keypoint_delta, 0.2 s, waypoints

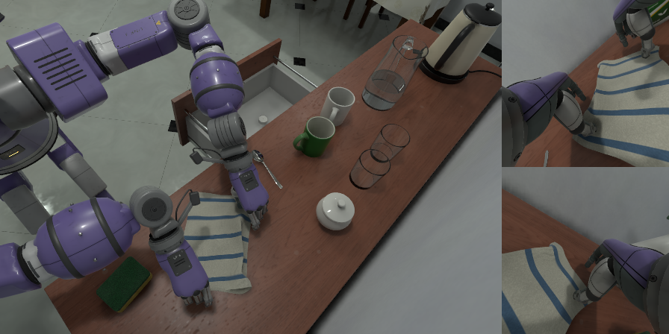R -53 681 108, 10 98 -17, 52 -20 -83, 38, tips 15 11 124, 15 83 125, 6 43 74, -10 40 66. L 49 684 276, 8 99 -13, -52 15 84, 36, tips 14 -12 124, 15 -82 125, 6 -43 75, -10 -40 66. Camera 1545, 7 85 52, 100 -8 0

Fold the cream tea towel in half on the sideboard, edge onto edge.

R513499494505500493498500499t500502501i500500500m500500500r500500500 L485499508497500505499500495t500502500i500500500m500501500r500500499
